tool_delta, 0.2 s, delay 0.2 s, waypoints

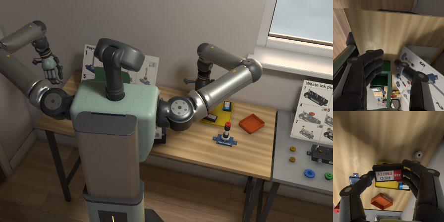R 209 1305 1447, 1 100 2, 2 -2 100, 62, tips 0 -40 145, 23 38 147, 0 39 147, -23 39 147. L -530 1245 1516, 25 97 -7, 27 0 96, 24, tips 0 22 145, 23 -20 146, 0 -20 146, -23 -20 146. Base. Camera 1430, 2 69 72, 100 -2 0

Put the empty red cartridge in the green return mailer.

R574440469501501471485t500528494i500485498m500482497r500483497 L501500500500500500501t500500500i500500500m500500500r500500500 B500500500
